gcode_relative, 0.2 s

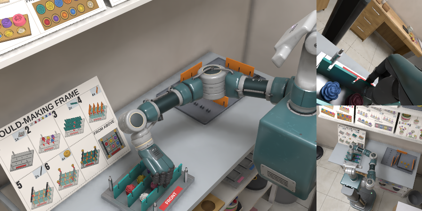R 342 223 69, -8 7 -99, -100 -2 8, 0, tips 16 39 124, 16 55 126, 7 45 65, -10 42 58, -22 41 52. Base. Camera -220 868 1034, 53 -59 -61, -75 -66 -1

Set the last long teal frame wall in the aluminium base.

G91 G1 X-0.5 Y0.3 Z-2.6 A-1.0 B0.4 C0.5 S0.3
